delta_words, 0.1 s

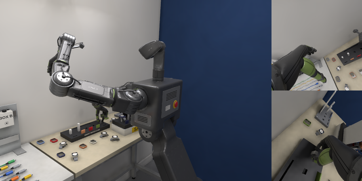R -257 601 1486, -7 99 -9, 65 12 75, 13, tips 15 27 124, 16 67 125, 6 43 73, -10 40 65, -21 39 59. L -424 195 1145, 0 100 0, 80 0 -60, 96, tips 15 12 123, 21 -106 124, 4 -106 125, -13 -107 122, -28 -104 102. Base. Camera 657, 1 23 97, 100 -3 0

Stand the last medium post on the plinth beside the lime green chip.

R up 1 close 1t500500500i500500499m500500502r500500501l500500501 B500500500
